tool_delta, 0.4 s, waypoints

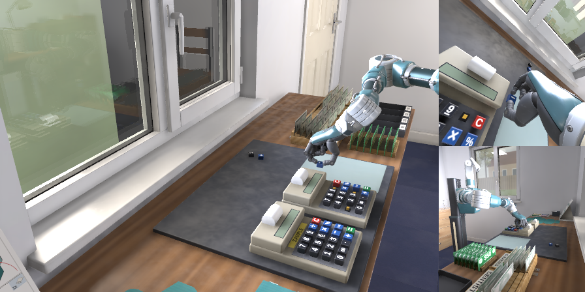R 310 577 1111, -1 100 0, -87 -1 49, 7, tips 18 30 107, 19 60 109, 7 45 63, -11 42 56, -22 42 51. Base. Camera 1413, -1 42 91, 100 1 0

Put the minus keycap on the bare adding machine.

R549403499501499504493t500506497i501491496r501500500l501499501 B500500500
